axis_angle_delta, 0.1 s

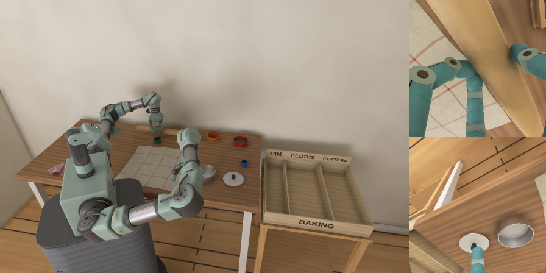R 446 -78 1059, 0 0 -100, 0 100 0, 142, tips 0 -82 147, 71 41 147, -71 41 147. L 402 569 957, 1 3 -100, 54 84 3, 25, tips 0 44 146, 8 -7 143, -2 -6 145. Base. Camera 238 -928 1880, 26 79 -55, 95 -32 -2

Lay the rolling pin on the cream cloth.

right position: 0.0 0.0 0.0; rotation: 0.63 -0.77 0.06 0.1
left position: -1.1 -4.2 0.2; rotation: -0.36 0.23 0.90 2.8; gripper: 1.0; thumb: 0.0 -2.8 -0.9; index: -1.8 1.3 -1.5; middle: 1.6 2.4 -1.7
base: 0.0 0.0 0.0
